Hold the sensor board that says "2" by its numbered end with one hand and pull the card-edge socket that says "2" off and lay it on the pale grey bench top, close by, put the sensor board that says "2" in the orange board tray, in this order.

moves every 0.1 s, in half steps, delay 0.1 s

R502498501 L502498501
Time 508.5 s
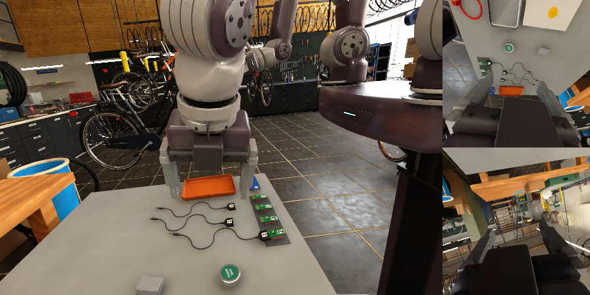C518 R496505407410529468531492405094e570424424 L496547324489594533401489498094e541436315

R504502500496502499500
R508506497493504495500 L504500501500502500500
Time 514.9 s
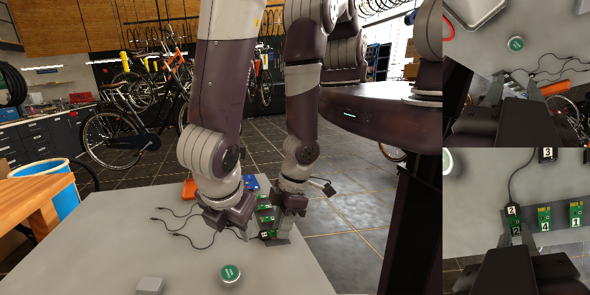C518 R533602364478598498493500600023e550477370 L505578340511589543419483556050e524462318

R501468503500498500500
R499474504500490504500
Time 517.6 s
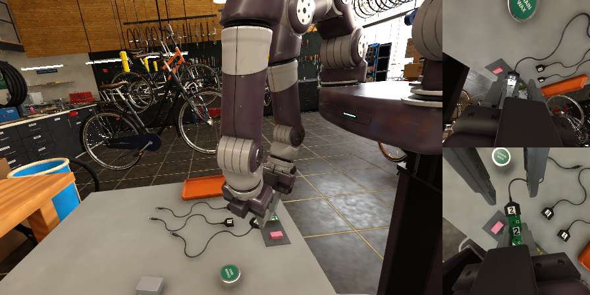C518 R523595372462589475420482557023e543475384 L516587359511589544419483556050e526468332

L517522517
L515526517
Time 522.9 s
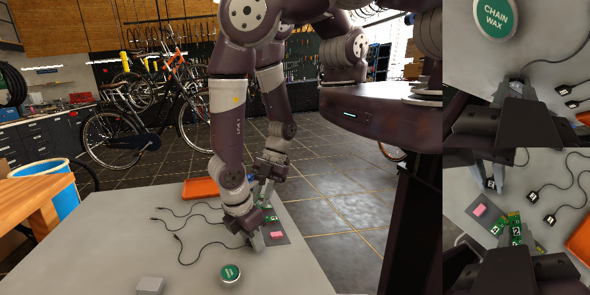C518 R523595386462589475420482557023e537476397 L516606358522596515443500582029e518483345

hold
R500498500 L503504499
L503500499502500501516
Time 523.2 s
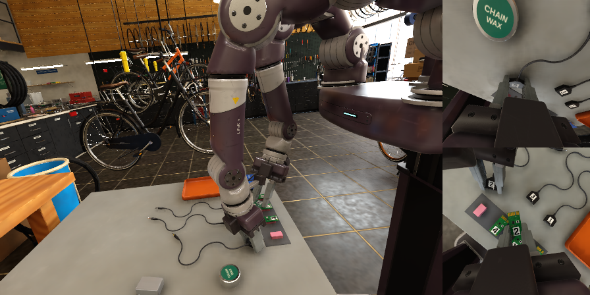C518 R523595386462589475420482557023e537476397 L516606358522596515443500582029e518483345

L503498499
L504498500500500500500
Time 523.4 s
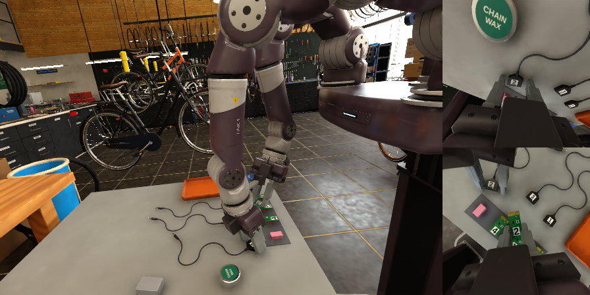C518 R523595386462589475420482557023e537476397 L516606358522596515443500582045e518482345

hold
hold
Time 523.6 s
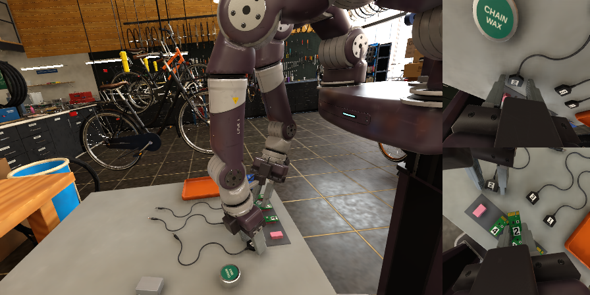C518 R523595386462589475420482557023e538475397 L516606358522596515443500582045e518482345

R502498501 L501492498
R499496504500502500500 L501482498
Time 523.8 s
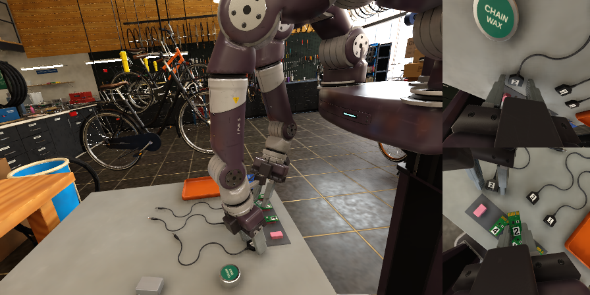C518 R523595386462589475420482557023e538475397 L516606358522596515443500582045e518482345

R491486516501506498500 L499464497502500505500
R484474530501514496500 L498448495503498508500
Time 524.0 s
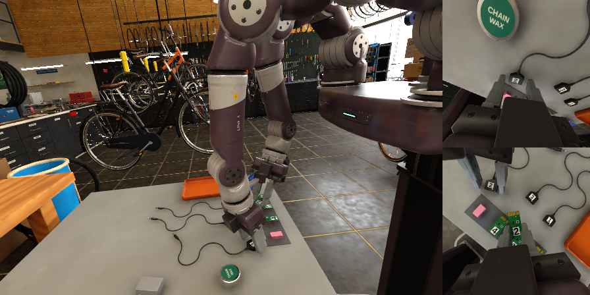C518 R522594387462589476421483559023e537474399 L516602357521597516443499582045e519478344

R473460552501522496500 L505442487506496511500
R462452569503530497500 L515442478507496514500
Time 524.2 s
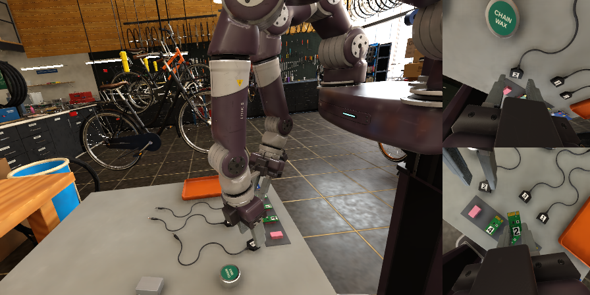C518 R519590392462590479425484565023e537470403 L516596356517597518442495582045e521472342

R454456576504536500500 L526438467509496516500
R453468580504538501500 L534432458508496518500
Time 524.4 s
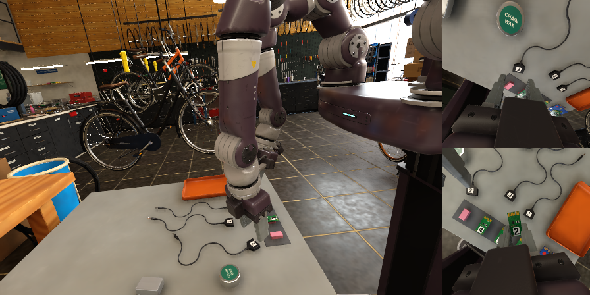C518 R514585400460590484434484573023e536464409 L518590353510597521442489580045e527466338

R452482582503538503500 L535434456507496516500
R452494582503538503500 L534442460506496513500
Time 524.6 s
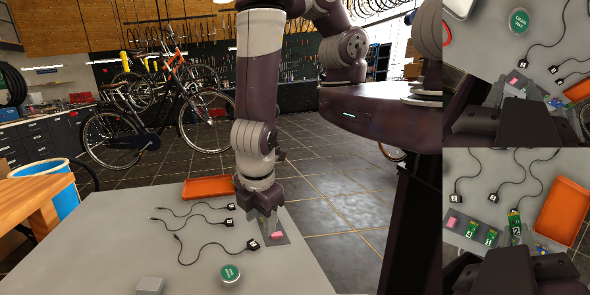C518 R509583409458590490444483581023e536463415 L522583348503597524441483579045e536459333

R451500584501538498500 L524462473503498508500
R451502584497538492500 L514480486503498503500
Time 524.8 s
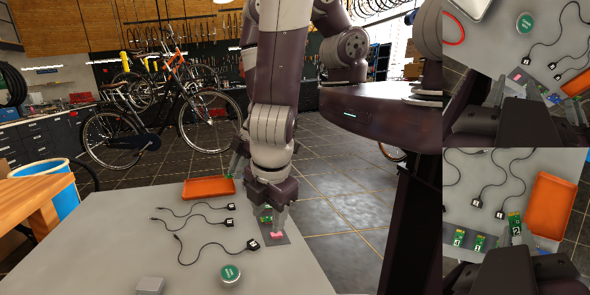C518 R504583417457590496456483588023e534463420 L524578345499597525441479578045e542455329

R453510580494536487500
R458524573492532482500
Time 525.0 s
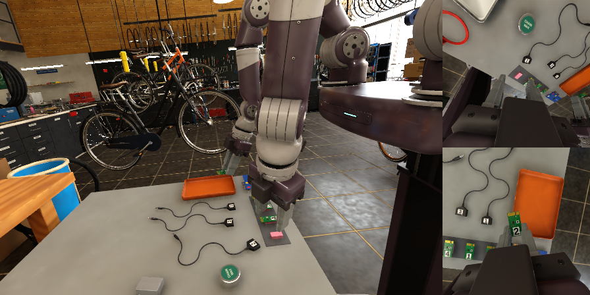C518 R499584426461592499467487594023e533463426 L525577344499596526441478578045e543454328

R469540555490522477500
R481552537491514475500
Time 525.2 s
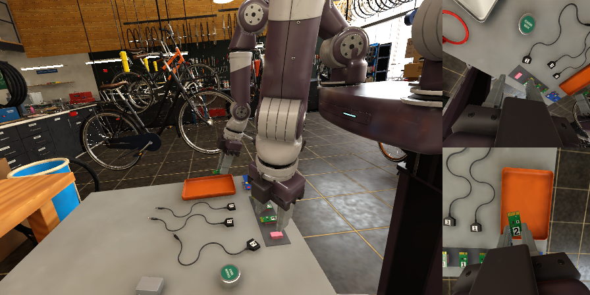C518 R495588432469595498474494596023e529467431 L525577344499597526441478578045e543454328

R492554520493506480500
R499548508495500485500
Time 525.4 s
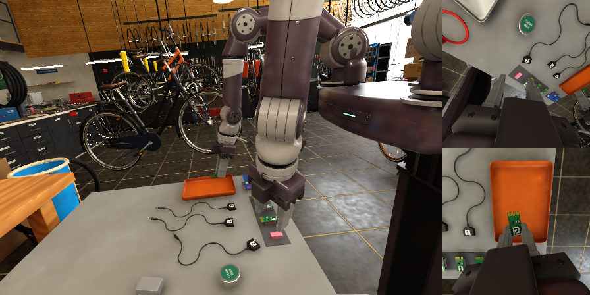C518 R494594434477597496477499597023e524472434 L525577344499597526441479578045e543454329

R502530501 L503498499
R502514501499500497500
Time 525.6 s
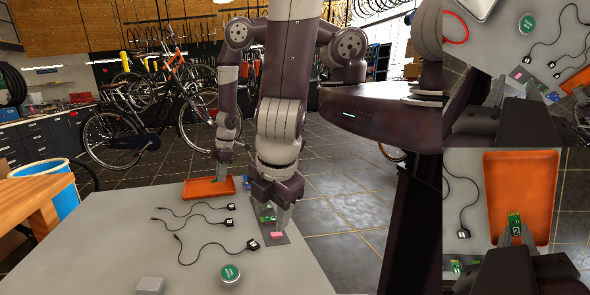C518 R494598434481598495476500597023e521475435 L525577344499597526441479578045e543454329

hold
hold
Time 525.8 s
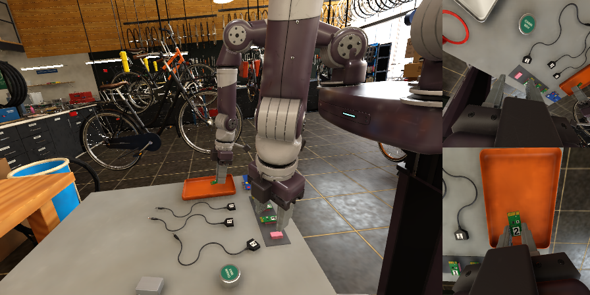C518 R494599435481598495476501597023e521475435 L525577344499597526441479578045e543454329

hold
hold
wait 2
